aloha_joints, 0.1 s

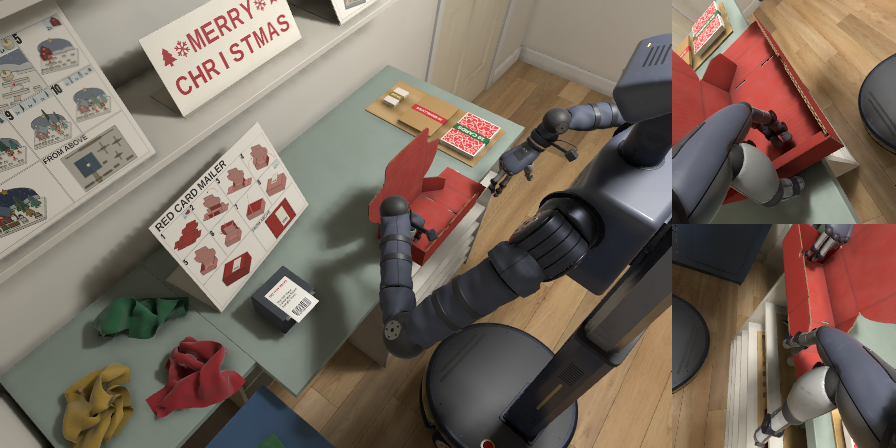R joints 6 68 -35 133 64 -56 -19, 319 -211 927, -3 -10 -99, 37 92 -11, 96, tips 15 -12 123, 24 106 124, 7 107 125, -10 40 66, -21 39 60. L joints 23 43 -42 112 65 -75 -38, 403 156 894, -1 15 -99, -13 98 15, 44, tips 15 -15 124, 24 -74 125, 7 -73 125, -10 -41 61, -22 -40 55. Torso joints 798. Base. Camera -44 852 2033, 44 -42 -79, -69 -73 0
[0.403, 0.759, -0.734, 1.960, 1.128, -1.302, -0.665, 0.45, 0.015, -0.015, 0.124, 0.024, -0.074, 0.125, 0.007, -0.073, 0.125, -0.010, -0.041, 0.061, -0.022, -0.040, 0.055, 0.104, 1.189, -0.616, 2.320, 1.120, -0.978, -0.339, 1.00, 0.015, -0.012, 0.123, 0.024, 0.106, 0.124, 0.007, 0.107, 0.125, -0.010, 0.040, 0.066, -0.021, 0.039, 0.060, 0.798, 0.000, 0.000, 0.000]

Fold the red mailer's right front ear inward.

[0.404, 0.751, -0.740, 1.964, 1.118, -1.304, -0.653, 0.53, 0.015, -0.014, 0.124, 0.023, -0.080, 0.125, 0.007, -0.079, 0.125, -0.010, -0.041, 0.063, -0.021, -0.039, 0.058, 0.103, 1.188, -0.616, 2.319, 1.119, -0.977, -0.339, 1.00, 0.015, -0.012, 0.123, 0.024, 0.106, 0.125, 0.006, 0.107, 0.125, -0.010, 0.040, 0.066, -0.022, 0.039, 0.059, 0.798, 0.000, 0.000, 0.000]
